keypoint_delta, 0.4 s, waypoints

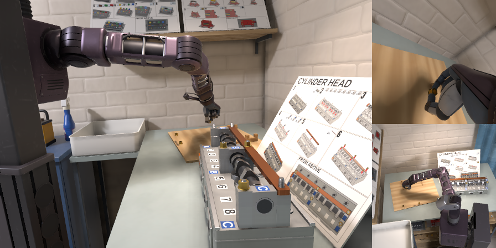R 96 228 1074, 1 100 0, 48 0 87, 3, tips 15 27 90, 15 48 92, 6 36 54, -8 34 49, -18 33 44. Base. Camera 294, -1 21 98, 100 5 0

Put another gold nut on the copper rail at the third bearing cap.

R527471403500500505499500495t501506498i501494497m500501499r500501499l500501499 B500500500
